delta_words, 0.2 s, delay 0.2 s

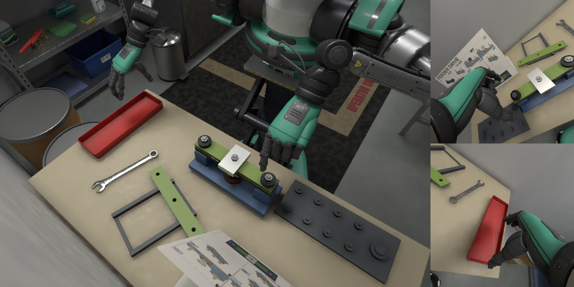R -276 586 669, 1 100 -1, -74 1 -67, 96, tips 15 -12 123, 21 106 124, 4 106 125, -13 107 122, -28 104 102. L 121 491 342, 1 100 0, 64 -1 77, 63, tips 15 7 124, 16 -99 125, 6 -43 74, -10 -41 66, -22 -39 60. Base. Camera 1542, -2 80 60, 100 3 0

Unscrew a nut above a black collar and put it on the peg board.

R right 0 L left 3 down 13 near 5 cw 12 close 29t500480485i500522482m500500500r500500500l500500500 B500500500
